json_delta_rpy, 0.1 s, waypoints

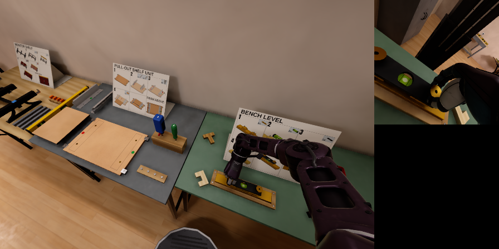R 408 -166 886, 0 -1 -100, -93 36 0, 19, tips 13 25 104, 20 56 105, 6 57 105, -8 35 48, -18 34 44. Base. Camera 128 6 1586, 64 9 -77, 13 -99 0

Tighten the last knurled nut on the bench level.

{"arm": {"position": {"x": 0.0, "y": 2.2, "z": 0.5}, "rotation": {"roll": 0.3, "pitch": -0.2, "yaw": -45.2}, "grip": 0.07, "thumb": {"thumb_x": 0.4, "thumb_y": 19.9, "thumb_z": -7.3}, "index": {"index_x": -1.3, "index_y": -9.7, "index_z": -2.6}, "middle": {"middle_x": -0.6, "middle_y": -11.3, "middle_z": -4.3}, "ring": {"ring_x": -1.0, "ring_y": 0.8, "ring_z": -0.8}, "little": {"little_x": 0.3, "little_y": -0.4, "little_z": 0.3}}, "base": {"forward": -0.2, "left": 0.9, "turn_left": 0.0}}
